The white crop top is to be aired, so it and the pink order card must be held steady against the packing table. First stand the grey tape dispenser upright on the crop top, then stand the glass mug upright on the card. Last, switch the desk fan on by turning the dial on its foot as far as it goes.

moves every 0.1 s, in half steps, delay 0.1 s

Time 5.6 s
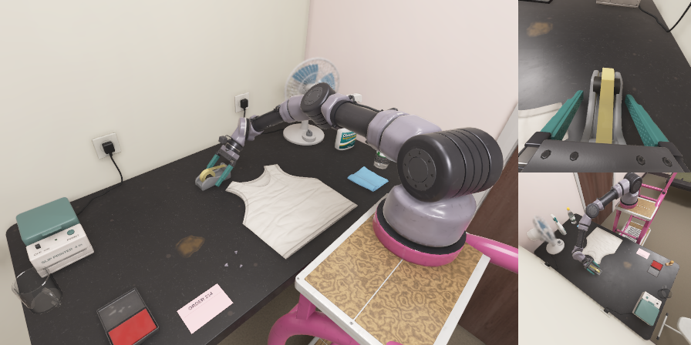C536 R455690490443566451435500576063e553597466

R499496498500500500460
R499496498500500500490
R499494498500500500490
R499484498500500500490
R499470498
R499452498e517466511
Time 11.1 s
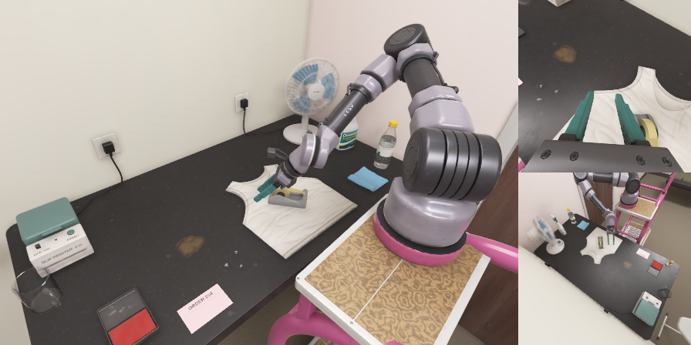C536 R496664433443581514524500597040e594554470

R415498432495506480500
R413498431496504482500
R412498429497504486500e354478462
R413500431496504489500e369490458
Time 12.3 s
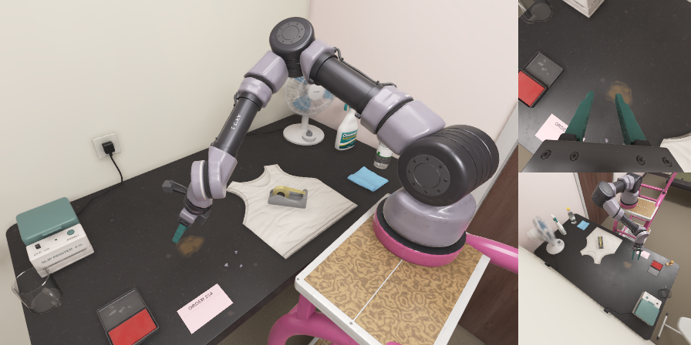C536 R443665393456589516534500594040e518552442

R406502435506504517500e426538439
R408502434508504518500e429540434
R407502433509504520500e431542429
R408502434510504522500e437544427
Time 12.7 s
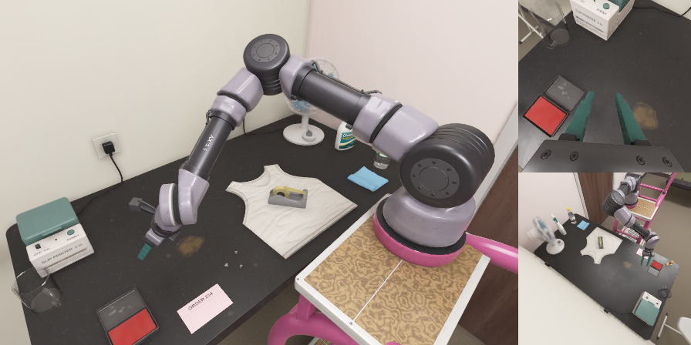C536 R423666379447582521537500593040e503560428

R406504437508506523500e440546423
R406504437507506521500e445548420
R408506434509504520500e447550414
R410506436509504520500e453552413
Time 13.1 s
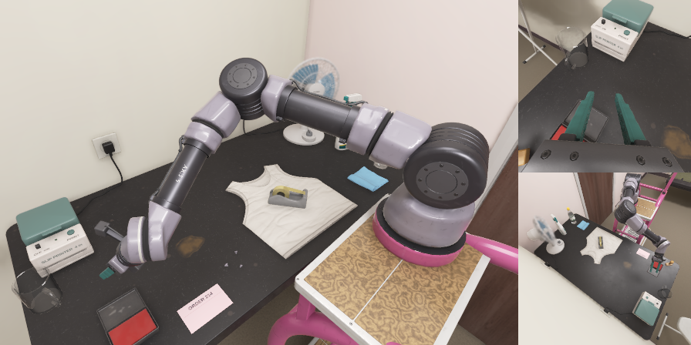C536 R404667366437573528540500591040e492570411

R420506441508504516500e461548416
R431506452506504513500
R447504461
R461502471502500506500
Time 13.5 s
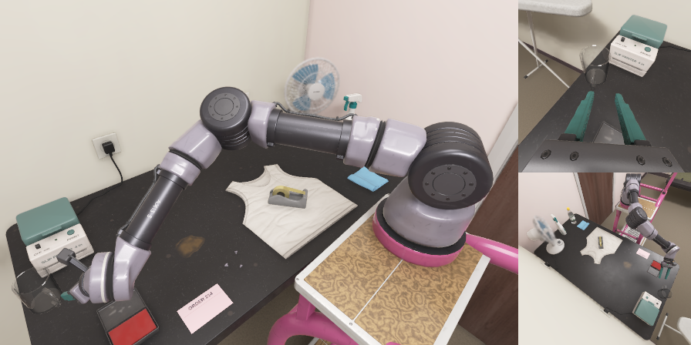C536 R386669353431564533543499590040e485578395

R480500484
R494498494501500502500
hold
R502496499
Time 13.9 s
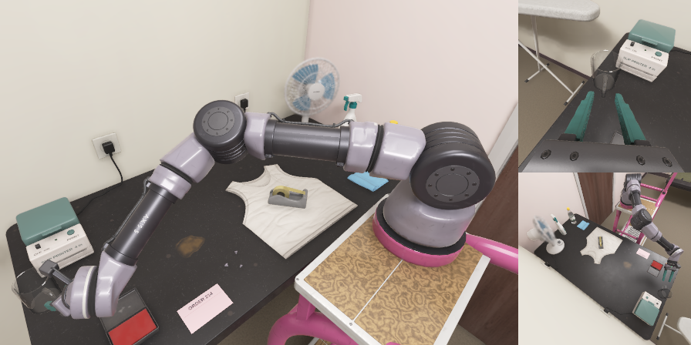C536 R383670351430563534543500590040e484580391

hold
hold
R503498501
R503498503
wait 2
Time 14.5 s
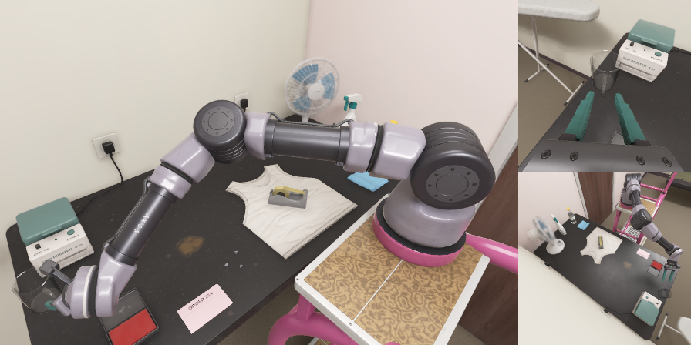C536 R384670351430563534543500590040e484580392

hold
R492512503
R480528509
R470548512500502500500
R465554516
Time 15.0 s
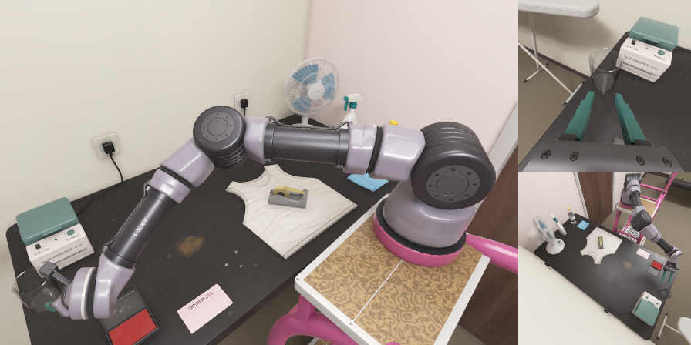C536 R380675353430563534544500590040e484585389

R467554514
R472544516
R482530508
R489518506
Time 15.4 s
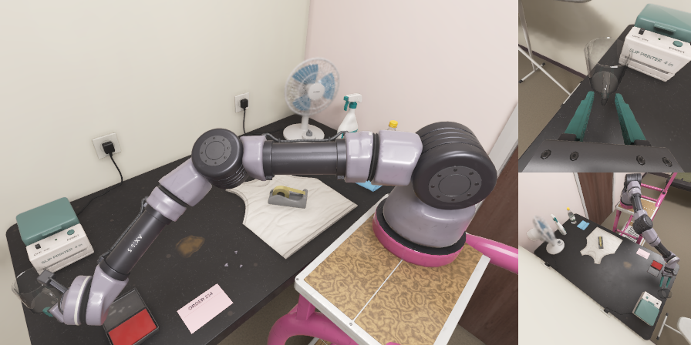C536 R374686356431563534544500590040e484594384

R494506502
hold
hold
R502496499500500500460
hold
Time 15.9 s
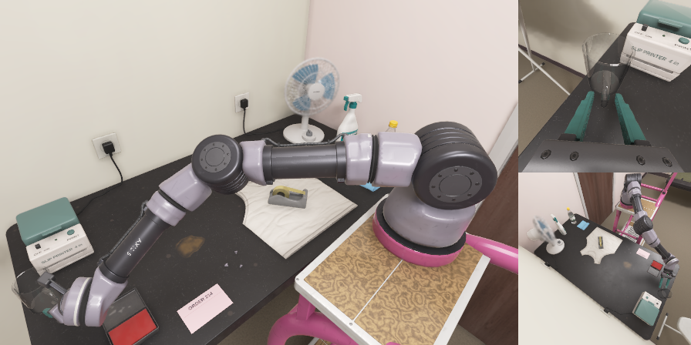C536 R373687356430563534544500590040e484595383

hold
hold
hold
hold
hold
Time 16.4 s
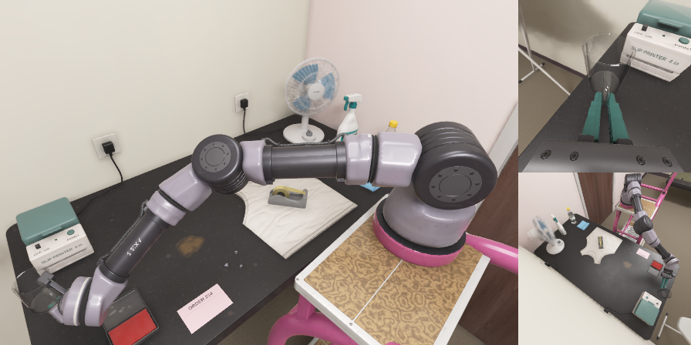C536 R373687356430563534544500590011e484595383

R502486499
R502472499e500488513
R500452500501500502500
R501440502
R502440499
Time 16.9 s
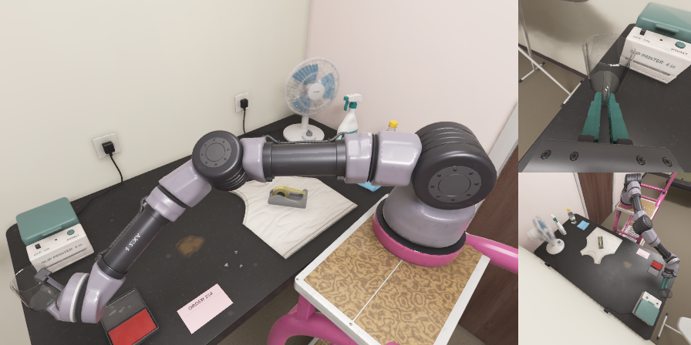C536 R373681356431564534544500590011e484591386

R502452499
R501472497
R502486499
hold
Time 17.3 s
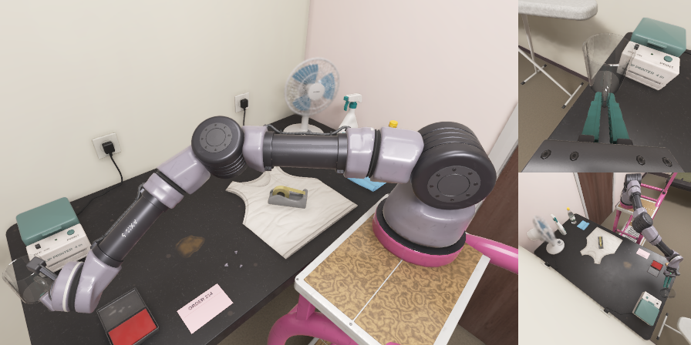C536 R373674356431564534544500590011e484587387

hold
R502492499501500504500
hold
R513492500501496504500
R532490502501492504500
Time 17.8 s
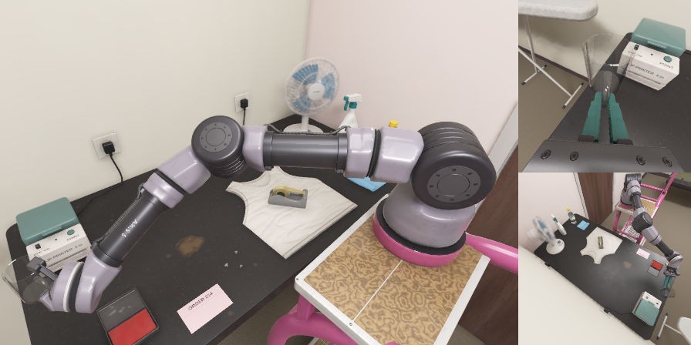C536 R373674356431564534544500590011e484586388

R554486505501488504500
R572484505503482503500
R585484507503478501500e528464581
R599484506501476502500
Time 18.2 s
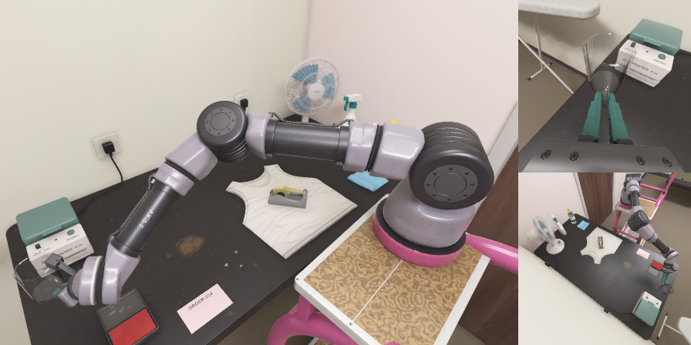C536 R384673357426562527534500594011e488579402

R606484506501474502500
R609486505500474500500
R608488505500474500500
R609492505501474502500e550482578
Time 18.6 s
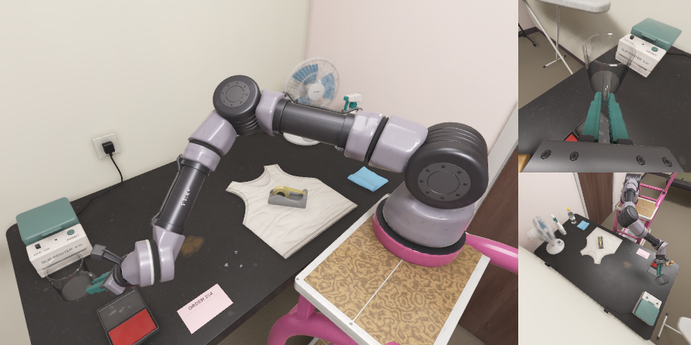C536 R406670359423563512516500599011e496572419

R610494507501472502500e552488577
R609494505501472502500e555490574
R609494505501472502500e556492570
R609498505501474502500e558496565
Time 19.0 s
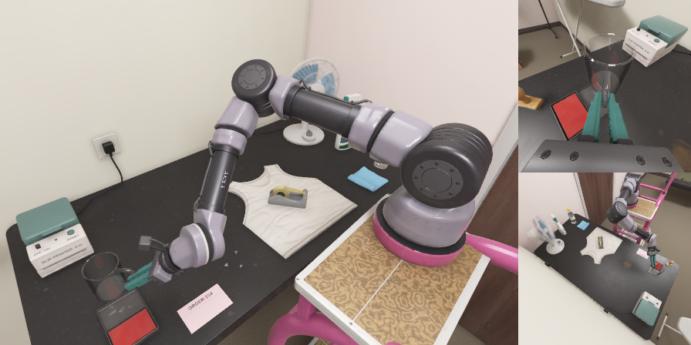C536 R431670360422563495493500600011e507569434

R609500505500474500500e560500564
R609502503500474500500e561502561
R611504504501472502500e564504558
R611506504499472503500
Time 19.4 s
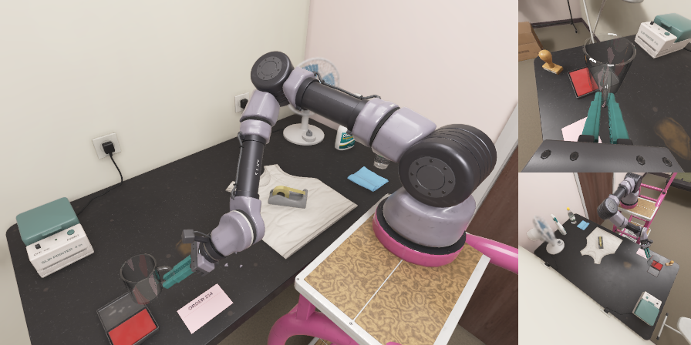C536 R453671362425563480474499597011e519569446

R609512505501474502500
R605520504500474500500
R590532503500478500500
R566544503499486503500
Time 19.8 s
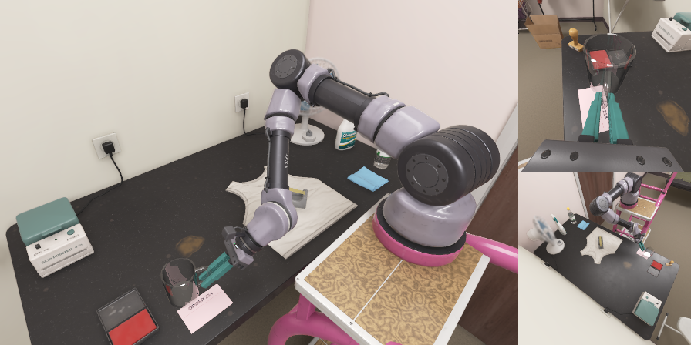C536 R472674363429563468459499591011e531572456

R540548501499494503500
R519544500e509546508
R506532498e500532500
R501520497e503522501
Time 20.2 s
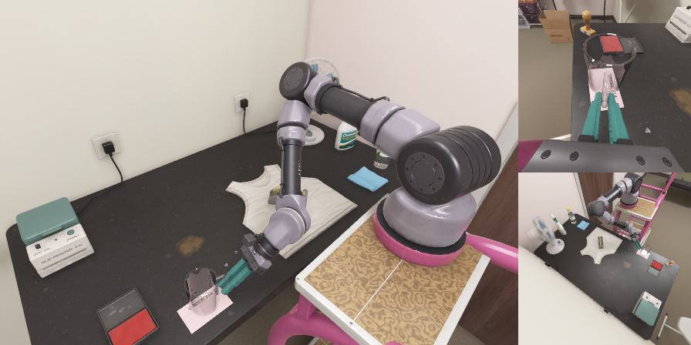C536 R479685364431563465455500589011e534581458

R501508497e508514504
Re508506504
hold
R502496499
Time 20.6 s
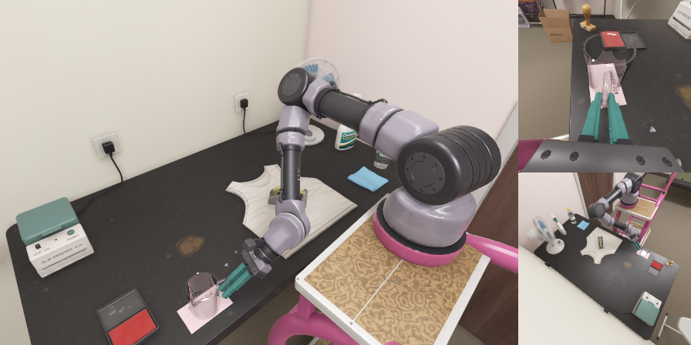C536 R479687364431563465455500589011e534583458

hold
R499500498500500500529
hold
hold
hold
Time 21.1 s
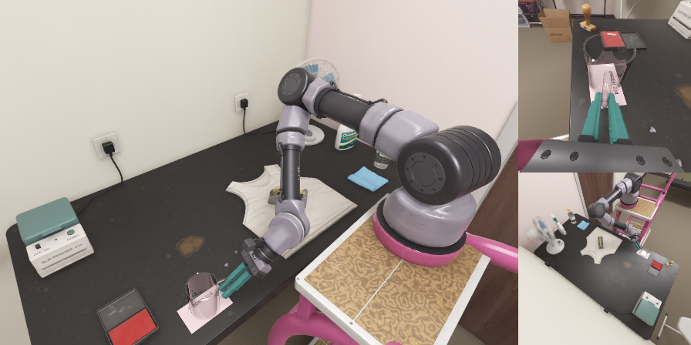C536 R479687364431563465455500589025e534583458

hold
R502498499
R507488502501500497500
R517472507504500492500
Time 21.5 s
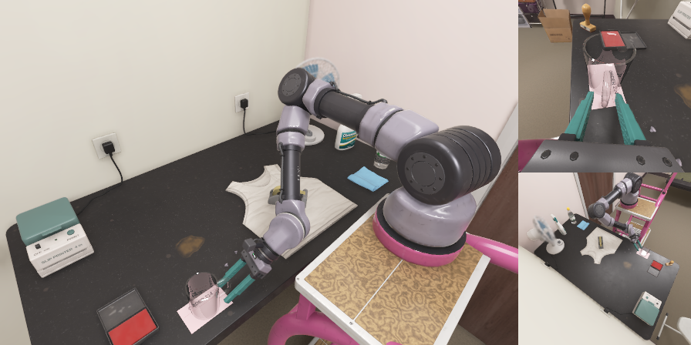C536 R480686364431563465455500589040e534582458

R524458509507498485500
R527454512511498477500
R531456517515500470500
R534460524516502467500
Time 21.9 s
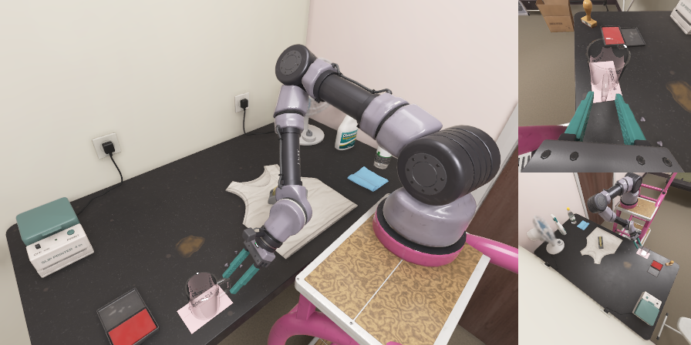C536 R485678367442575470454500589040e529559453

R536464545515508470500
R537468572512518475500
R531474595506524487510
R516480609499526504500e600476552
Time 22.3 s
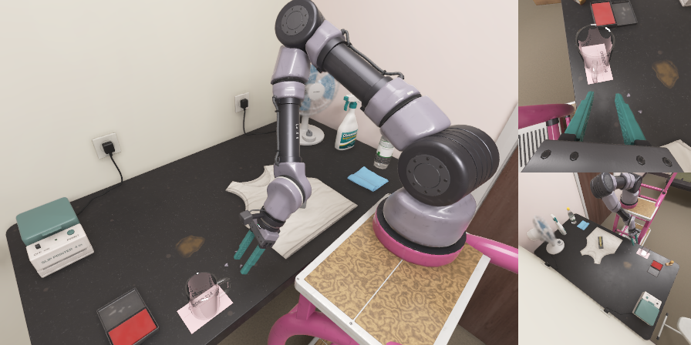C536 R492671381453586482464500593040e533536446

R507484612494526519500e635520585
R502484609493524528500e658546591
R506484610494522532500e673560584
R515484611495524534500e682564567
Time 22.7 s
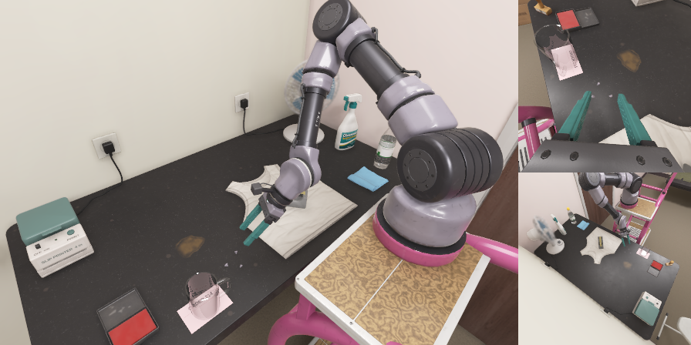C536 R493668404436576487481500598050e563543464

R531486610497524528500e681558546
R547488606499526522500e671544524
R558490601500526517500e658530505
R567492596500526513500e649524491
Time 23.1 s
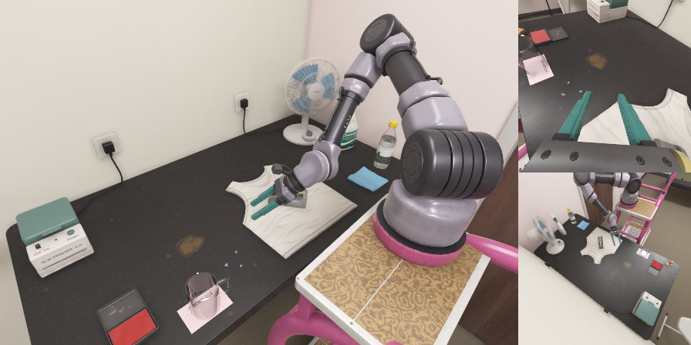C536 R503666430423563501501500600050e598552470

R569492597501526510500e641522481
R567492597501528510500e633520473
R566494600501530510500e618520468
R564496601503530509500e604518464
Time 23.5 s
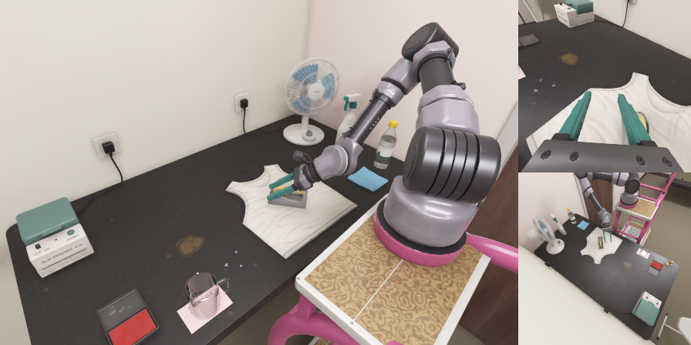C536 R516665448420558515519501598050e626556465

R561496604503528508500e589516465
R557496605503528508500e577514467
R555496610504530507500
R552498609504530505500
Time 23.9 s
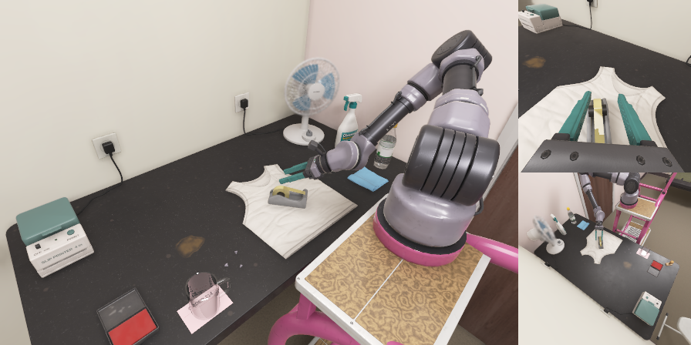C536 R529665474423553535541500591050e642559458

R552500609503528503500e538512481
R550500610501528504500e526508485
R550500610503528503500e520510489
R550500610503528503500e514512493
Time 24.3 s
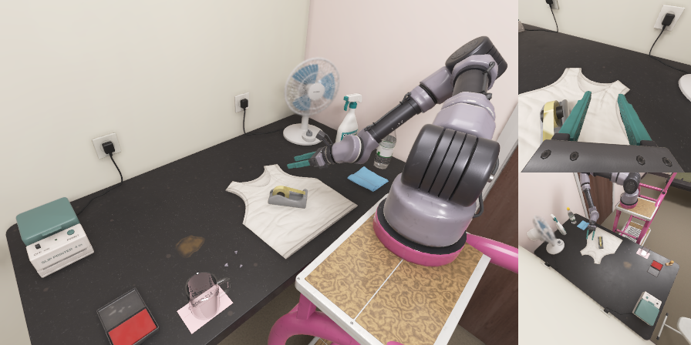C536 R539665497430551550558500582050e649561455

R550500610503528503500
R551502611503530503500
R550504610503530503500
R550504610503528501500e491514510
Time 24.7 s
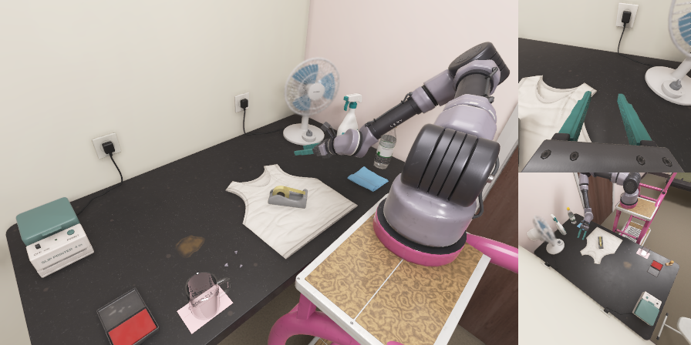C536 R549666518439549562572501570050e651565454

R550504608504528501500e484514514
R550504608504528501500e480518515
R552508609503528503500e480522515
R552508609505528502500
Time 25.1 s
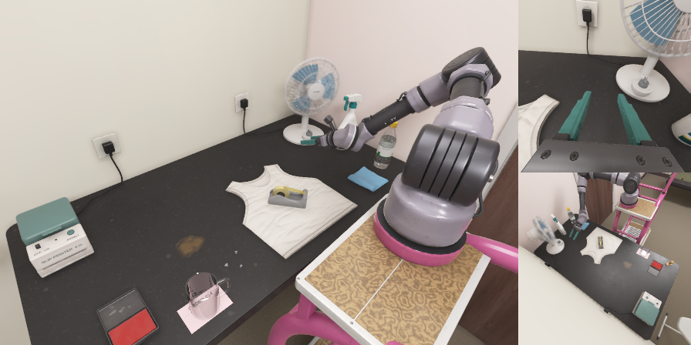C536 R560668544453546575585501553050e647569457

R549508599504528501500
R546506590504526501500
R535504572503520501500
R528506556502516499500
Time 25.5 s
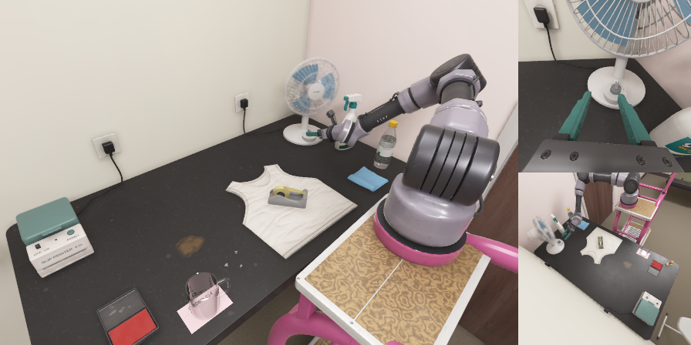C536 R569670562465544583592501538050e642574460

R519500536502510499500
R507498514
hold
hold
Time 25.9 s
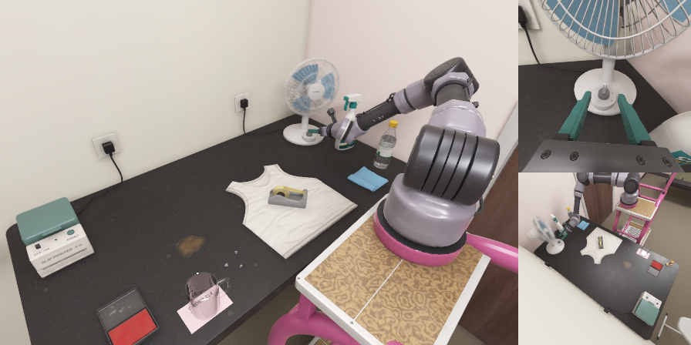C536 R570671565468544584593500535050e640576461

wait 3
R499496496
hold
R499496496
hold
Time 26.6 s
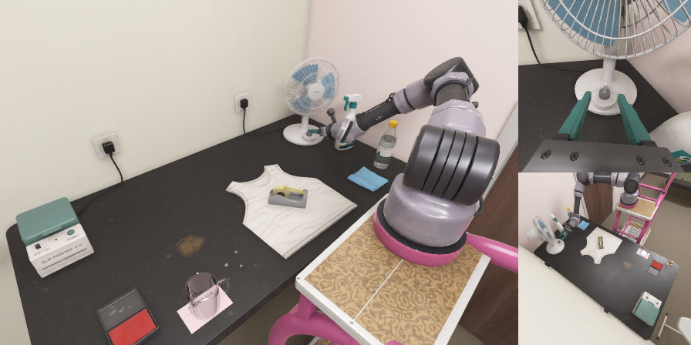C536 R570671565468544584593500535050e640576461

hold
R497506510
R491518522e477520512
R486528532
R484532539
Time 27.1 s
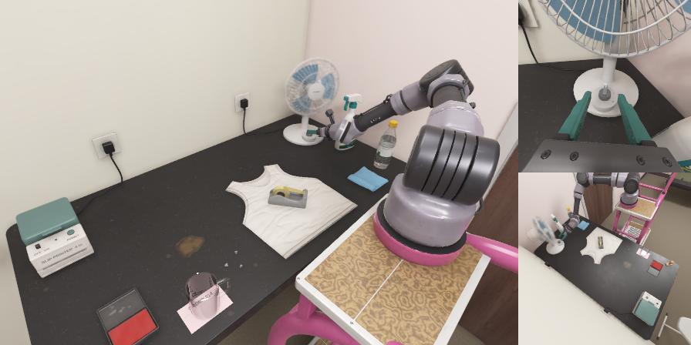C536 R568674569468544584593500536050e636579464

R488532538500502500500
R488526532
R491516522
R494510513
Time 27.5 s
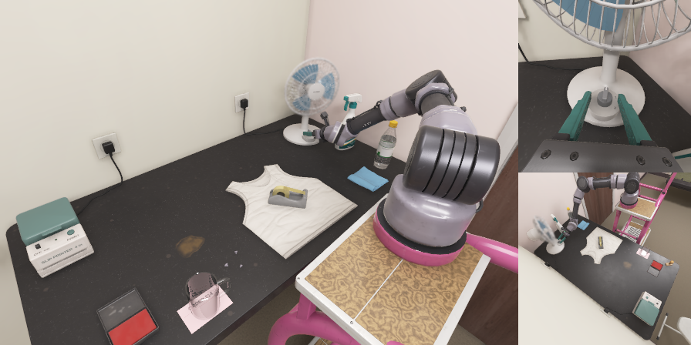C536 R566681577469544584594500535050e631587466

R498502505
hold
hold
R499496496500500500460
R499496498500500500460
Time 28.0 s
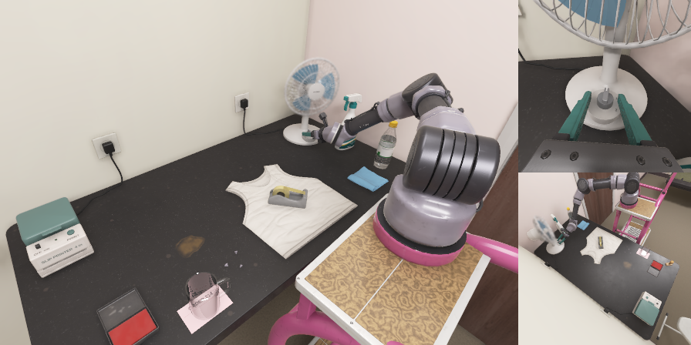C536 R565681577469544584594500535050e630588466

R499496498500500500460
R499496498500500500460
R499496496500500500490
R499496496500500500490
R499496496500500500490
hold
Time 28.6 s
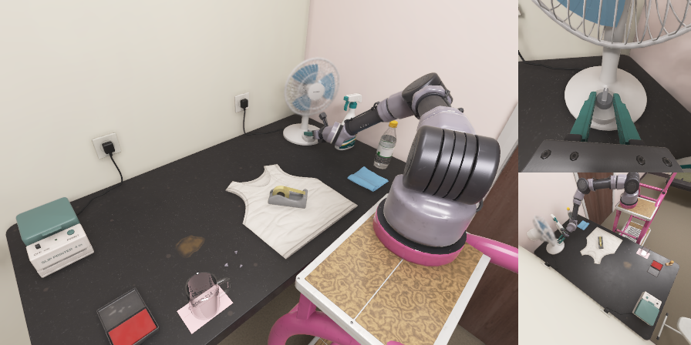C536 R566681577469544584594500534031e630588466

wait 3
R499496496500514500500
R499496498500532500500
R499496498500540500500
R499496498502540499500
R500496500502540499500
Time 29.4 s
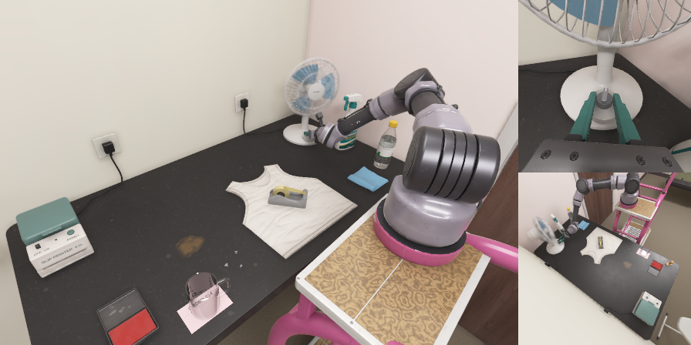C536 R566681577492544589600500509031e620586470

R500496500500540500500
R500496500500538500500
R500496500502540499500
R500496500502540499500
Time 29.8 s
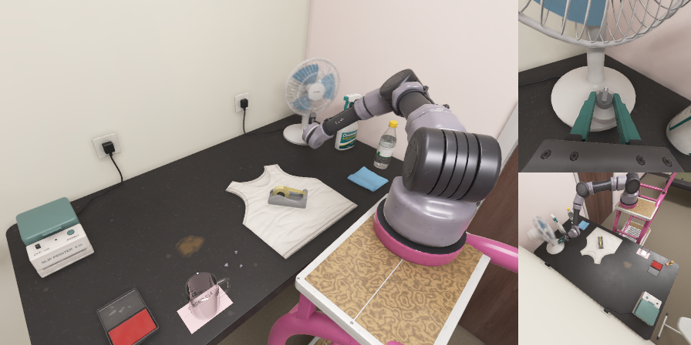C536 R567682577515544588599500483031e610589472

R500496500500540500500
R500496500500538500500
R500496500500540500500
R500496500502540499500
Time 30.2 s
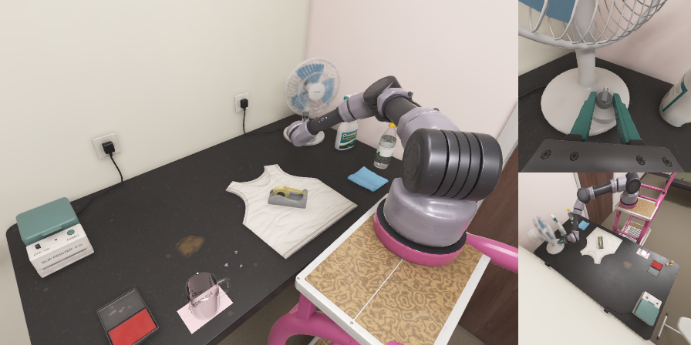C536 R568682577540544580589500455031e597596473

R500496500501536497514
R500496500500522500500
R498496501500508500500
hold
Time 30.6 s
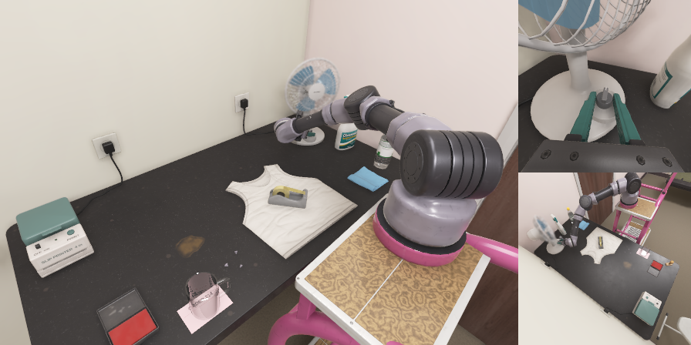C536 R568682577557544569577500437045e587601472

R499496498500496500500
R500494500500482500500
R500494500500468500500
R500496500500460500500
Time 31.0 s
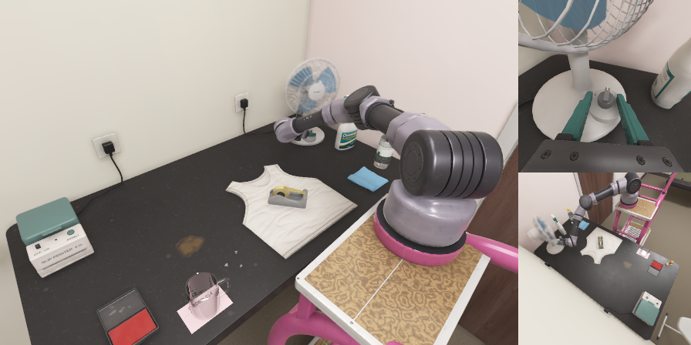C536 R567681577549544576584500446045e593597472

R497498499500458500500
R497496499500458500500
R497496499500458500500
R497496499500460500500
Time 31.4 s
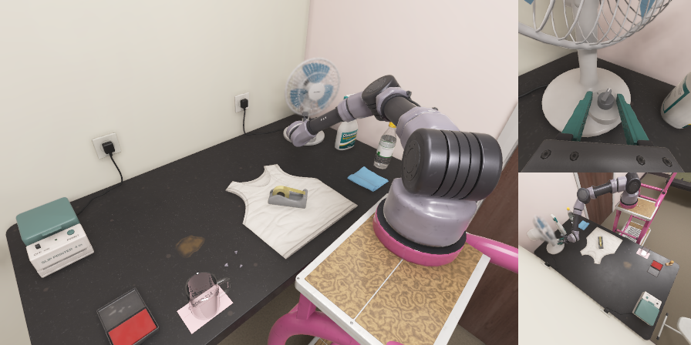C536 R567681577524544587596500473045e606590472

R497496497501458502500
R495498498501458502500
R497496499500458500500
R495496498500458500500
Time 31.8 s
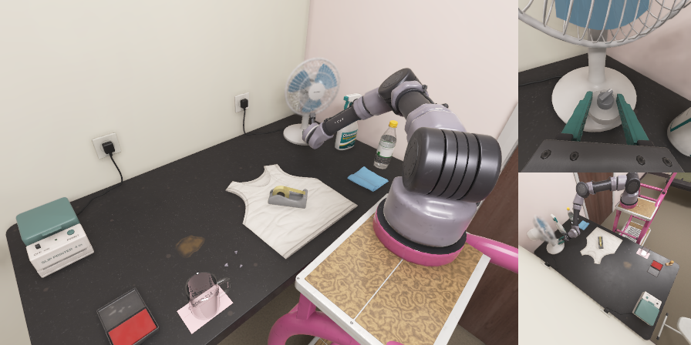C536 R566682577501544590600500499045e616586471

R497494497500458500500
R497496497500458500500
R497496497500460500500
R499496496501474502500
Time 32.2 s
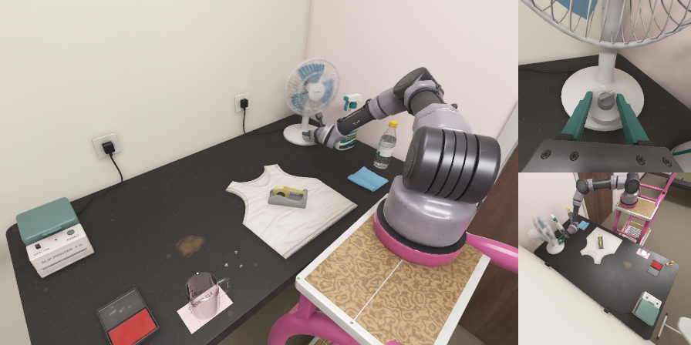C536 R566682577475544586596500528045e627587467

hold
hold
R499496498500500500460
R499496498500500500460
